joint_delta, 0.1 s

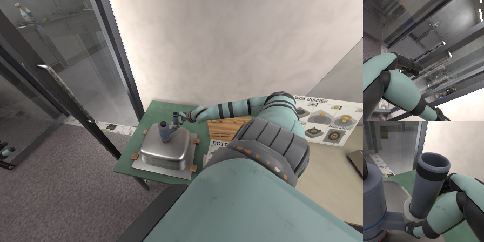R joints -4 78 -29 116 30 -33 110, 389 -364 228, 24 48 -84, 89 -46 -1, 44, tips 12 12 104, 18 68 105, 4 69 105. L joints 14 27 -4 128 51 -56 123, 480 149 502, 43 -90 10, -88 -39 27, 81, tips 13 10 103, 18 -89 104, 3 -89 105. Torso joints 395. Base. Head -46 49. Camera 52 -57 784, 45 -47 -76, -72 -70 1

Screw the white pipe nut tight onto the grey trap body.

R448360593558461227666485t503520497i499488498m500492499 L500499500501499499501500 B500500500 E500500
